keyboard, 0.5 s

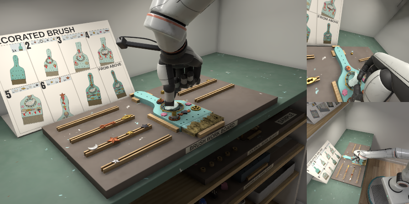R 41 334 742, 1 100 4, 25 -4 97, 5, tips 24 48 155, 25 86 157, 9 61 100, -14 58 87, -31 56 78. Base. Camera 1205, -2 41 91, 100 4 0

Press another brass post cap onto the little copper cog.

> a9 f3 w107 x5 thumb 1 2 0 index 1 -4 -1 middle 0 1 2 ring 0 0 2 little 1 -1 3
